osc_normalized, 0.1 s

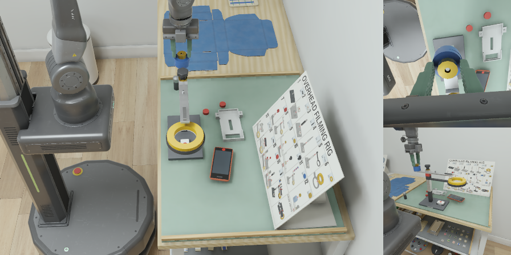R 423 63 303, 0 0 -100, 100 -5 0, 38. Base. Camera 411 -1126 1285, 2 66 -75, 100 -4 -1

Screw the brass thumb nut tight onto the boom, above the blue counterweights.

[0.002, 0.001, -0.002, 0.000, 0.000, 0.335, 0.31, 0.000, 0.000, 0.000]
